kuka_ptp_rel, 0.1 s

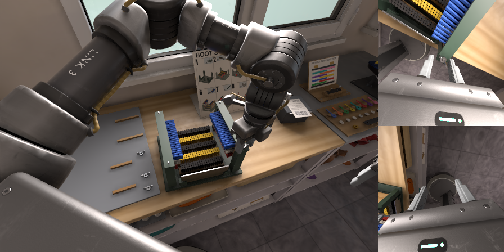R joints 124 46 -119 129 -72 15 16, 422 -306 225, 0 0 -100, -44 -90 0, 68. L joints 107 -2 -107 96 -71 16 62, 474 -9 181, 0 0 -100, 82 -58 0, 36. Torso joints 738. Base. Camera 123 29 631, 61 25 -76, 38 -93 0

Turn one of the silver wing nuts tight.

R: PTP_REL {A1 0.03, A2 0.05, A3 -0.01, A4 -0.04, A5 -0.02, A6 0.04, A7 -0.09}
L: PTP_REL {A1 0.81, A2 -0.68, A3 -0.73, A4 1.39, A5 1.16, A6 0.46, A7 5.05}
